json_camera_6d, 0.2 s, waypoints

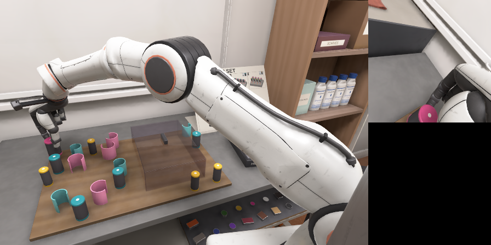R -477 65 792, -2 88 47, -79 -30 53, 23, tips 21 36 176, 22 96 177, 9 64 89, -14 61 80, -31 60 72. Base. Camera 540, 2 -88 -47
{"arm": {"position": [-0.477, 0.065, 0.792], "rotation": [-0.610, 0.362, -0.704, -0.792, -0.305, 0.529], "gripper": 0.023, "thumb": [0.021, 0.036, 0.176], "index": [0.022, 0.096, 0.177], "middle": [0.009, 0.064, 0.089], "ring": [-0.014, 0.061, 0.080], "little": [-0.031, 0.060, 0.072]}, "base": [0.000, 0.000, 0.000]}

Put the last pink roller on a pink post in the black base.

{"arm": {"position": [-0.469, 0.020, 0.770], "rotation": [-0.610, 0.364, -0.704, -0.792, -0.302, 0.530], "gripper": 0.008, "thumb": [0.022, 0.050, 0.173], "index": [0.024, 0.083, 0.174], "middle": [0.010, 0.064, 0.089], "ring": [-0.014, 0.061, 0.079], "little": [-0.031, 0.060, 0.072]}, "base": [0.000, 0.000, 0.000]}
